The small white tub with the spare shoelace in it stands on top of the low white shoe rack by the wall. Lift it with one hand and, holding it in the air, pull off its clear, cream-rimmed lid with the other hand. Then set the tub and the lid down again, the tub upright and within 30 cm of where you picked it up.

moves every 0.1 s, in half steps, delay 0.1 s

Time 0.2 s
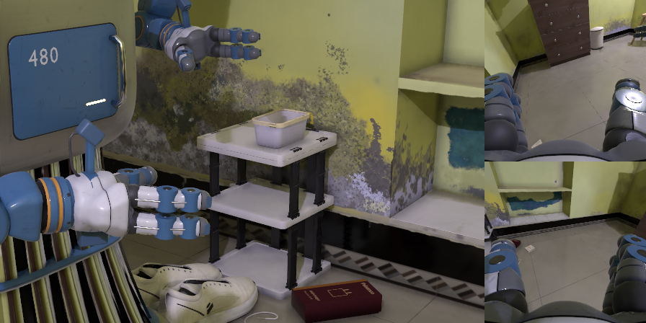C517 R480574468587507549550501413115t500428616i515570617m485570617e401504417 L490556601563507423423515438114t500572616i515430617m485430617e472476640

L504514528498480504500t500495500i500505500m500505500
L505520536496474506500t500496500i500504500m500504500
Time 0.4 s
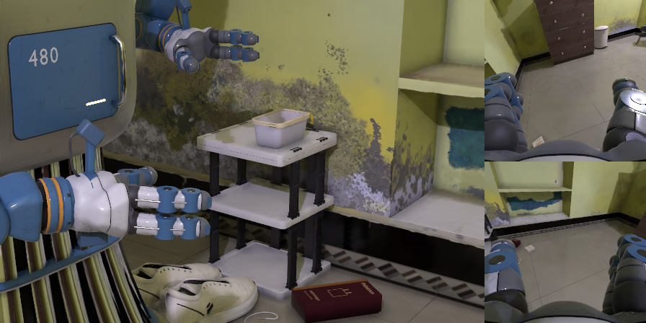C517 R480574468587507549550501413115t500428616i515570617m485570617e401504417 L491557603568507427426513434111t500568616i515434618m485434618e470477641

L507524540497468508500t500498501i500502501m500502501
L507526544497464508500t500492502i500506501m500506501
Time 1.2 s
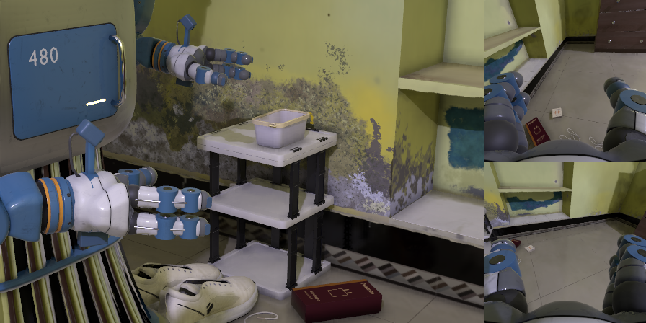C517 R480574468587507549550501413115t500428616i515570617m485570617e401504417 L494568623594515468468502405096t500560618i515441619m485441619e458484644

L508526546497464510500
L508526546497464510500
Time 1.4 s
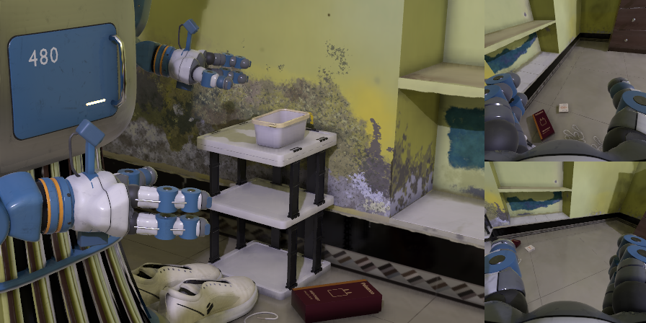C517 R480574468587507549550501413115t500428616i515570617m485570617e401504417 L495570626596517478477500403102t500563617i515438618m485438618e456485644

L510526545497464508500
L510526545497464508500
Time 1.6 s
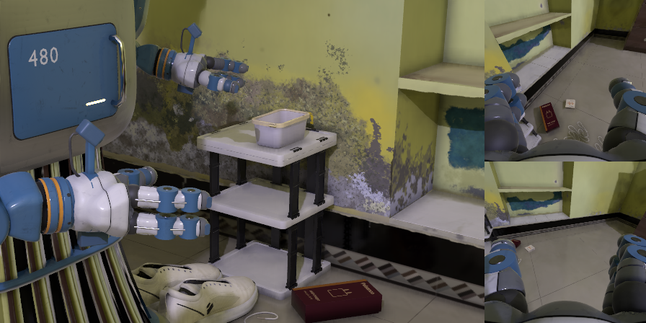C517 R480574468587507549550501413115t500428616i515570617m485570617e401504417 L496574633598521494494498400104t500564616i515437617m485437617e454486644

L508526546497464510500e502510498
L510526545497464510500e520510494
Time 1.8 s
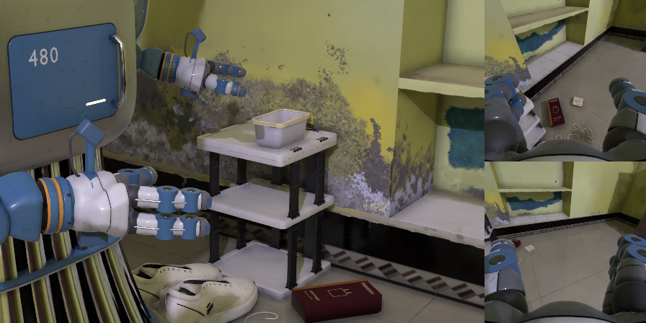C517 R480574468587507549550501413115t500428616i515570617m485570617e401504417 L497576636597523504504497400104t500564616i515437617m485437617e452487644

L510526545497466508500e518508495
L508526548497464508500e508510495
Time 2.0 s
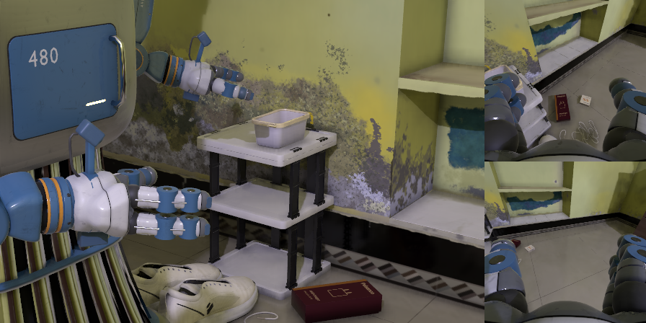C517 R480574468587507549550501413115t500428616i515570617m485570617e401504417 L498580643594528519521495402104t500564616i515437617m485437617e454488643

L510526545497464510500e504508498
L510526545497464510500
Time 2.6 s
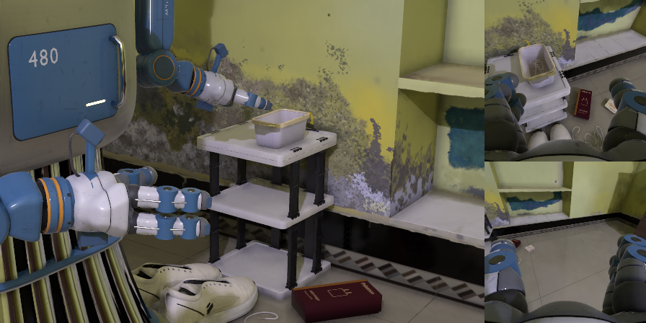C517 R480574468587507549550501413115t500428616i515570617m485570617e401504417 L501589658576538553559496419104t500564616i515437617m485437617e456492642

L510524545497466510500e506516494
L509524541497468508500e500516494
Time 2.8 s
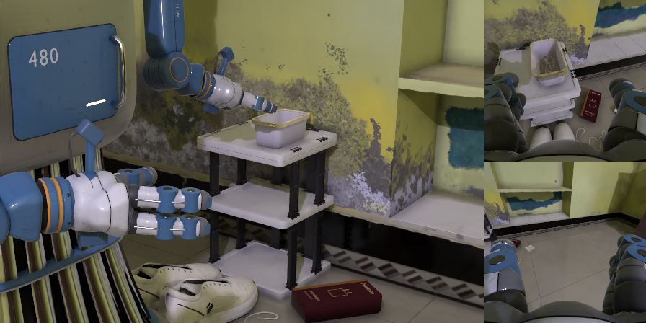C517 R480574468587507549550501413115t500428616i515570617m485570617e401504417 L502592663567541562569497428104t500564616i515437617m485437617e458493641

L507520536496472506500e504514494
L506516528498478506500
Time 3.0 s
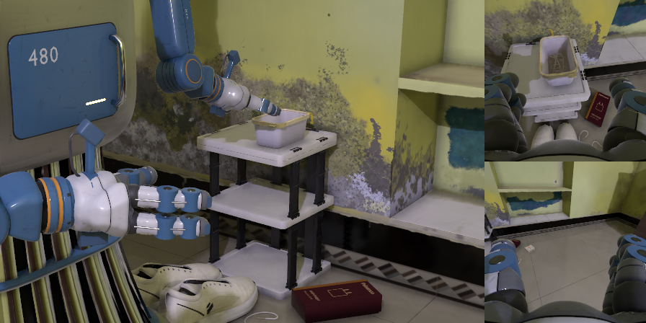C517 R480574468587507549550501413115t500428616i515570617m485570617e401504417 L503594668558544569577499436104t500564616i515437617m485437617e457495641

L503508518498486504500
hold
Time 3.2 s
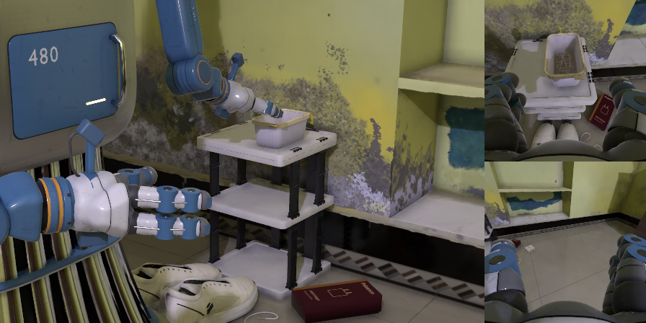C517 R480574468587507549550501413115t500428616i515570617m485570617e401504417 L504596670552545573581500442104t500564616i515437617m485437617e459496640

hold
hold
L500504502502500500500i500501500m500501500
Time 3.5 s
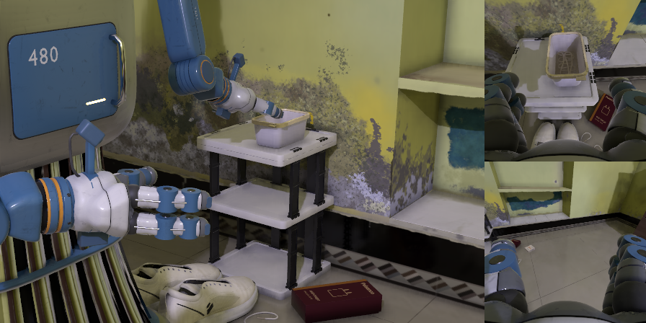C517 R480574468587507549550501413115t500428616i515570617m485570617e401504417 L504596671551546573582500443104t500564616i515437617m485437617e459496640

L507526507510500495500t500497500i500502500m500502500
L513552513515500489500t500495501i500505501m500505501
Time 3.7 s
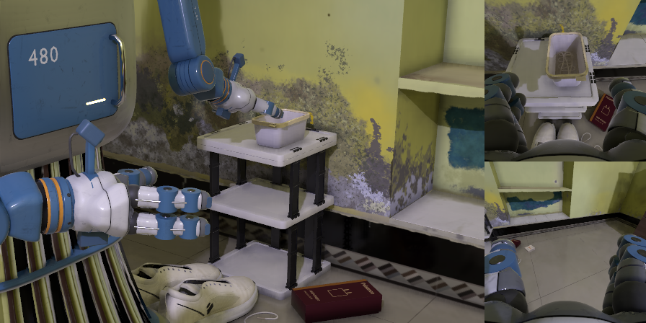C517 R480574468587507549550501413115t500428616i515570617m485570617e401504417 L504596671551546573582500443104t500564616i515437617m485437617e459497640

L516564519519500486500t500499500i500502500m500502500
L520564524519500486500t500498500i500502500m500502500
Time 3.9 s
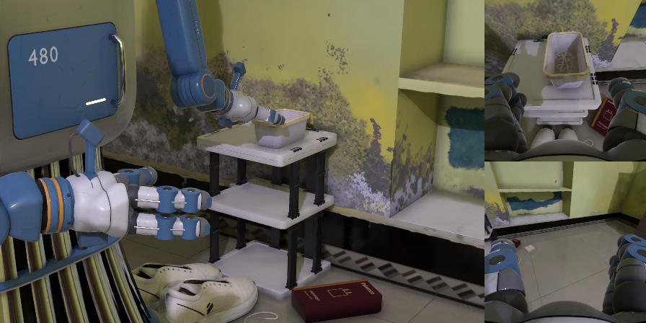C517 R480574468587507549550501413115t500428616i515570617m485570617e401504417 L505600672552541575582500443102t500563616i515438617m485438617e460505636

L524550530515500489500t500491501i500508501m500508501e494598430
L527532536509500493500t500499500i500501500m500501500e497572440
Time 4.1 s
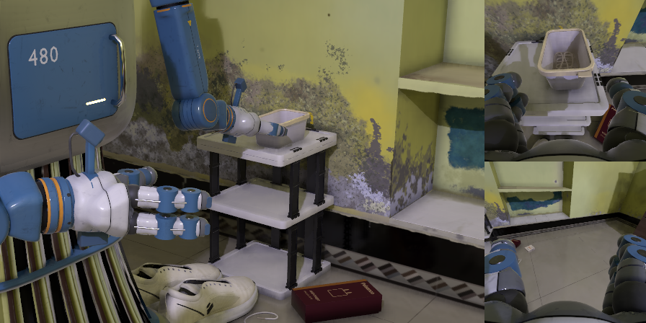C517 R480574468587507549550501413115t500428616i515570617m485570617e401504417 L508609675554531578582500443099t500562617i515440618m485440618e461517628

L523518538t500493501i500506501m500506501e506548451
L523508532t500503499i500498499m500498499e509534459
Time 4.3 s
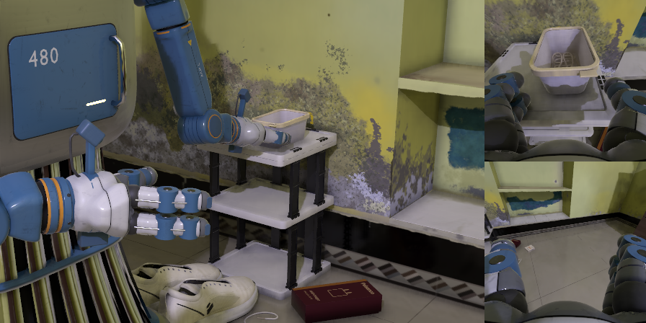C517 R480574468587507549550501413115t500428616i515570617m485570617e401504417 L511613679555526579582500443091t500557617i515444618m485444618e460526621

L518506527e509530461
L512504521e511528461
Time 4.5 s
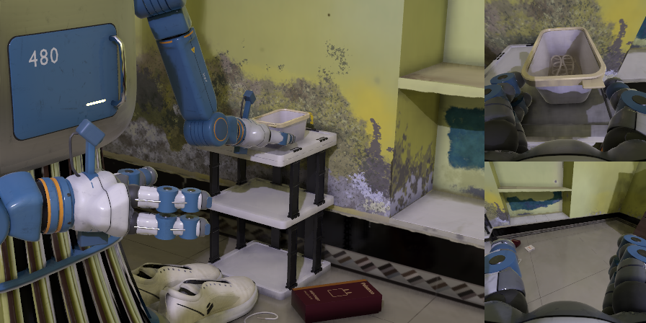C517 R480574468587507549549501413115t500428616i515570617m485570617e401504417 L513614683555526579582500443089t500556617i515444618m485444618e461529617

L507504511e508518471
L504500506e503508488
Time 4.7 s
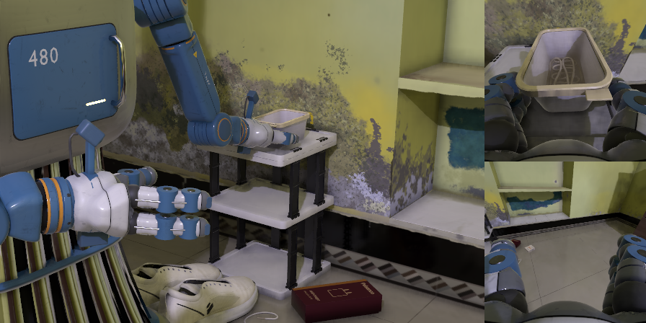C517 R480574468587507549550501413115t500428616i515570617m485570617e401504417 L515615685555526579582500443094t500559616i515442618m485442618e462533612

Le502502498
hold
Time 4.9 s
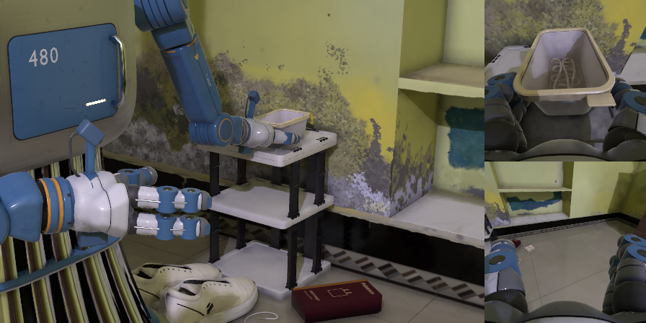C517 R480574468587507549550501413115t500428616i515570617m485570617e401504417 L515615685555526579582500443095t500560616i515442617m485442617e463534611

hold
Li500501500m500501500
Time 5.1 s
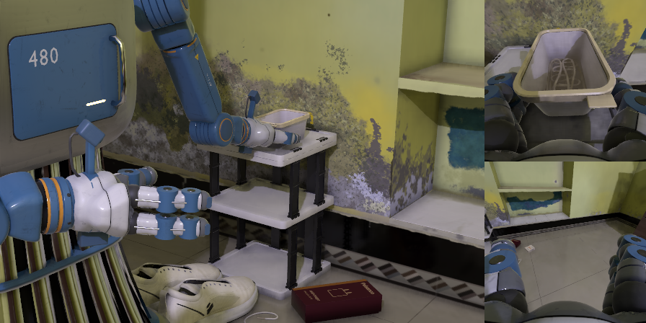C517 R480574468587507549550501413115t500428616i515570617m485570617e401504417 L515615686555526579582500443095t500560616i515442617m485442617e463534611

Rt500505500i500494500m500494500 Lt500496500i500505500m500505500
Rt500509501i500492501m500492501
Rt500507503i500496502m500496502 Lt500496500i500505500m500505500
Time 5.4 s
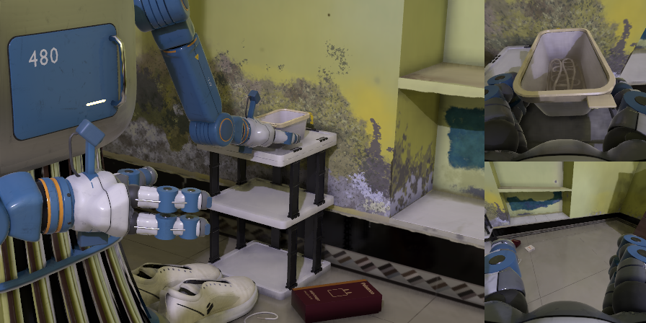C517 R480574468587507549550501413115t500429616i515569618m485569618e401504417 L515615686555526579582500443094t500560616i515443617m485443617e463534611

Rt500500499i500500499m500500499 Lt500496500i500505500m500505500
Rt500502499i500498499m500498499 Lt500496500i500505500m500505500
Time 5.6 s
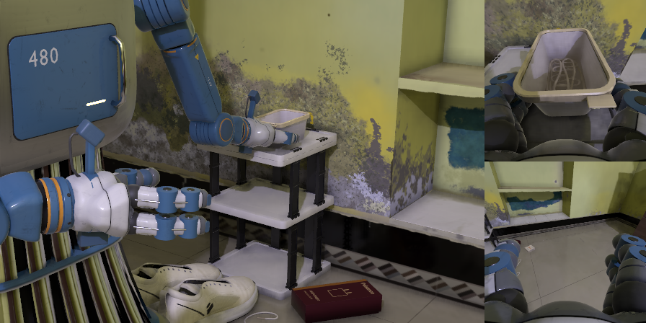C517 R480574468587507549550501413107t500435617i515564618m485564618e401504417 L515615686555526579582500443088t500557616i515446617m485446617e463534611

Rt500501498i500498499m500498499 Lt500496500i500506500m500506500
Rt500502499i500497499m500497499 Lt500496500i500506500m500505500
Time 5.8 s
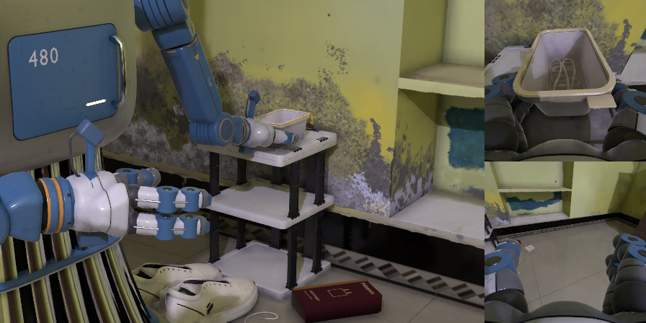C517 R480574468587507549550501413108t500434617i515565618m485565618e401504417 L515615686555526579582500443084t500555616i515448617m485448617e463534611

Rt500501500i500499500m500499500 Lt500496500i500505500m500505500
Rt500510502i500492501m500492501 Lt500496500i500505500m500505500
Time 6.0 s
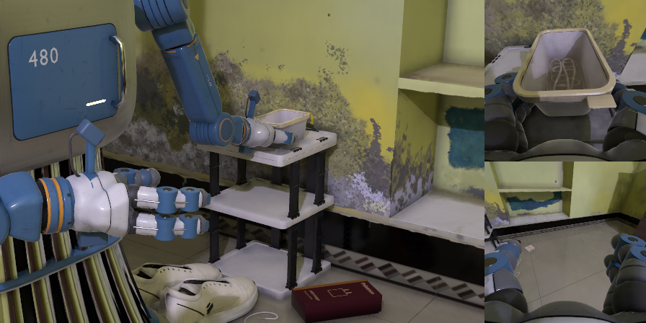C517 R480574468587507549550501413104t500436616i515563618m485563618e401504417 L515615686555526579582500443079t500553616i515451617m485451617e463534611

Rt500502500i500499500m500499500 Lt500496500i500505500m500505500
Rt500505501i500496501m500496501 Lt500495500i500505500m500505500
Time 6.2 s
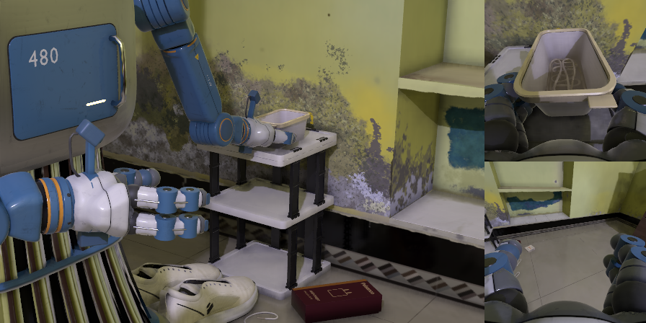C517 R480574468587507549550501413102t500437617i515561618m485561618e401504417 L515615686555526579582500443074t500551616i515454617m485453617e463534611

Rt500509501i500492501m500492501 Li500505500m500505500
Rt500497499i500501499m500501499 Lt500501500i500500501m500505500
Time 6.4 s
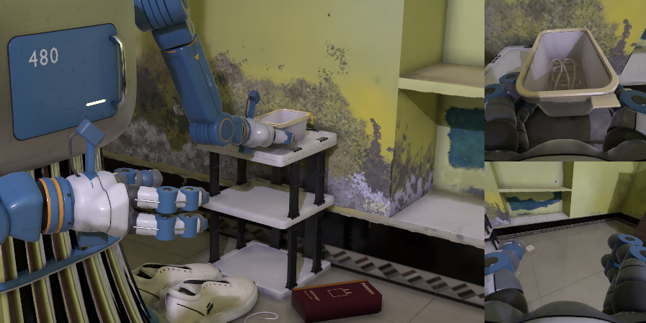C517 R480574468587507549550501413096t500441617i515559618m485559618e401504417 L515615686555526579582500443070t500549616i515456617m485456617e463534611

Lt500501500m500505500
Lt500495500i500504500m500503500
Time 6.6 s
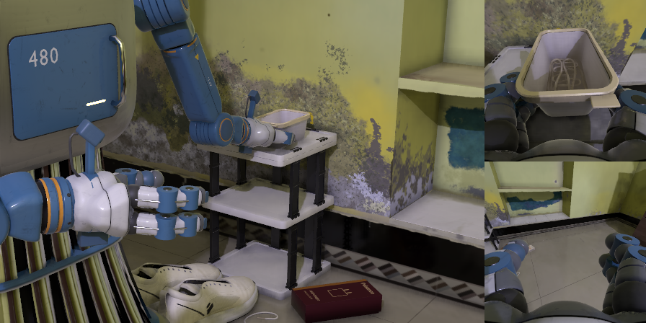C517 R480574468587507549550501413089t500445618i515555619m485555619e401504417 L515615686555526579582500443069t500548616i515456617m485458617e463534611

Lt500486498i500510498m500508499
Lt500478496i500516497m500513497
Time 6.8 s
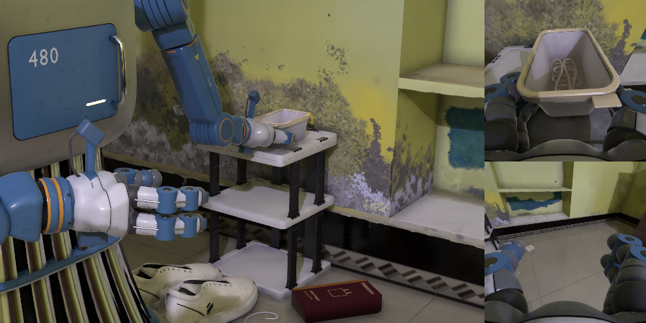C517 R480574468587507549550501413097t500439617i515559618m485559618e401504417 L515615686555526579582500443069t500549616i515456618m485459617e463534611

Ri500501500m500501500 Lt500478495i500517496m500515496
Re478508502 Lt500478495i500518496m500517496
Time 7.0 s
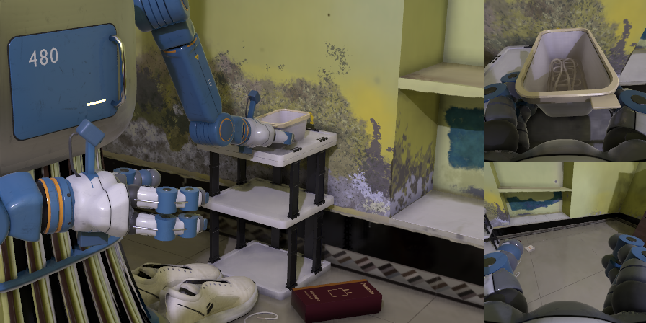C517 R480574468587507549550501413099t500438616i515560617m485560617e401504417 L515615686555526579582500443066t500547616i515457618m485459617e463534611

Re448524508
Re433534513 Le498498502
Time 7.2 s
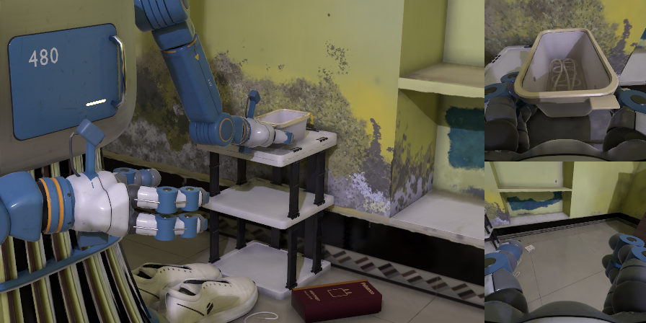C517 R480574468587507549550500413100t500438616i515560617m485560617e399505417 L515615686555526579582500443065t500546616i515457617m485459617e463534610

Re433536517
Re440536523
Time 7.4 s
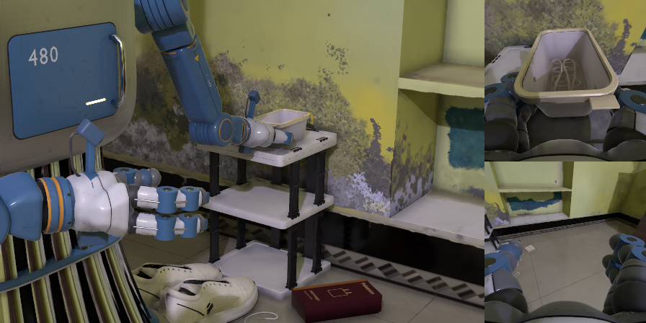C517 R480574468587507549550501413100t500438616i515560617m485560617e392509418 L515615686555526579582500443065t500546616i515457617m485459617e463534610

Re444536527
Re450534528
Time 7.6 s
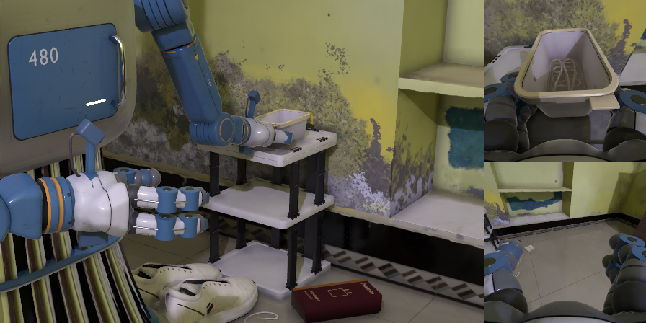C517 R480574468587507549550501413100t500438616i515560617m485560617e385513421 L515615686555526579582500443065t500546616i515457617m485459617e463534610

Re456532530
Re462530531
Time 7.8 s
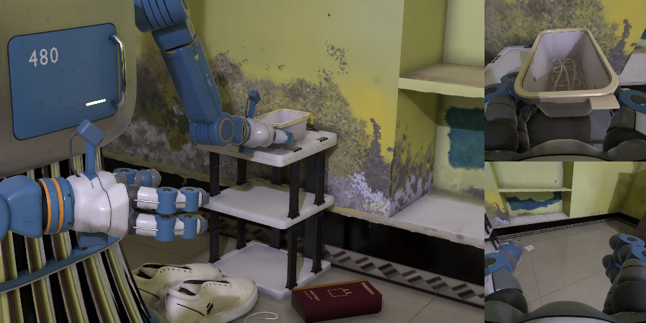C517 R480574468587507549550501413100t500438616i515560617m485560617e380517424 L515615686555526579582500443065t500546616i515457617m485459617e463534610

Re465530533
Re468530533
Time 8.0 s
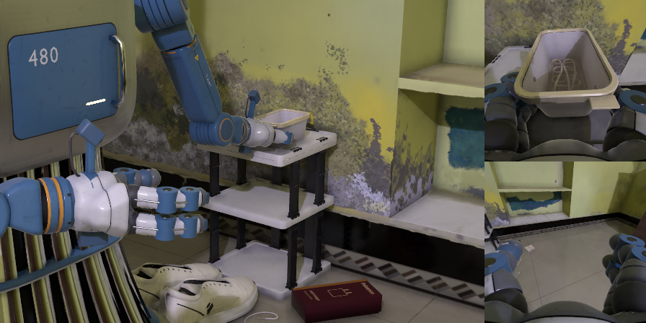C517 R480574468587507549550501413100t500438616i515560617m485560617e376520427 L515615686555526579582500443065t500546616i515457617m485459617e463534610

Re471530534
Re475528536
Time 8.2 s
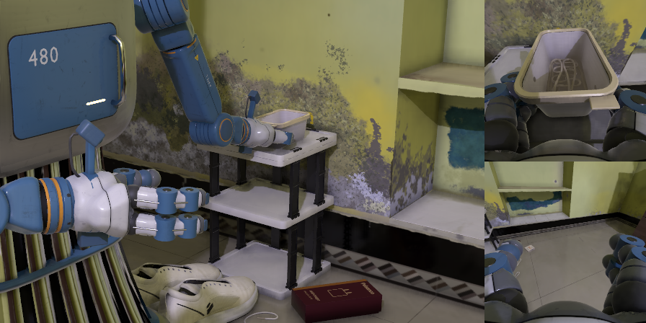C517 R480574468587507549549501413100t500438616i515560617m485560617e372523431 L515615686555526579582500443065t500546616i515457617m485459617e463534610

Re477528538
Re479528540
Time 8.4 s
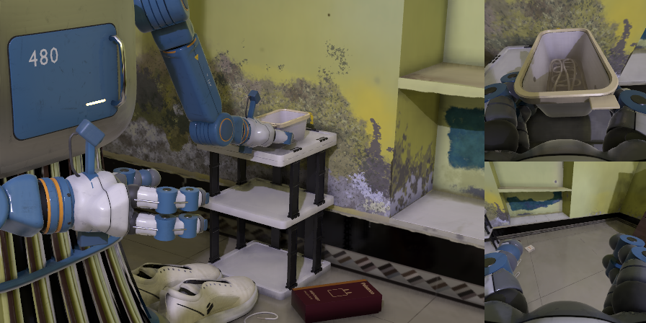C517 R480574468587507549549501413100t500438616i515560617m485560617e369526435 L515615686555526579582500443065t500546616i515457617m485459617e463534610

R500498502e483526537 L498498500
R505496514500502506500e489512519 L498486496
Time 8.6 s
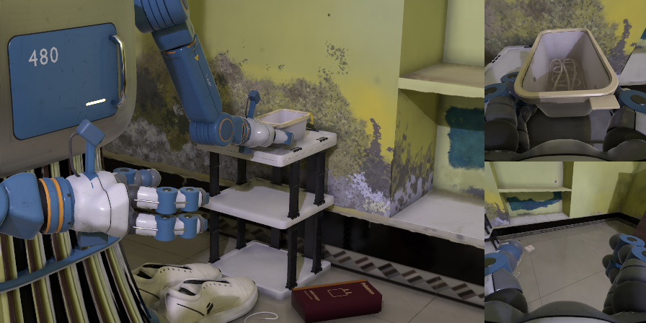C517 R480574468587507549549501413100t500438616i515560617m485560617e367529439 L515615686555526579582500443065t500546616i515457617m485459617e463534610

R514492525503506512500 L496470494
R519488539503508518500 L495456492
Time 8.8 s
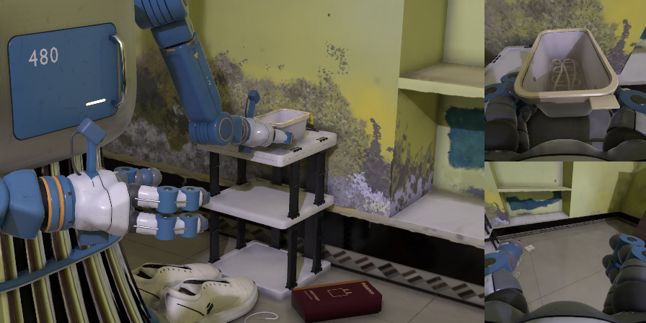C517 R480574469587508549549502413100t500438616i515560617m485560617e366531442 L515614685555526579582500443065t500546616i515457617m485459617e462531614

R524488546504508522500 L495448484500502500500
R526486552504510526500 L493442462504510500500
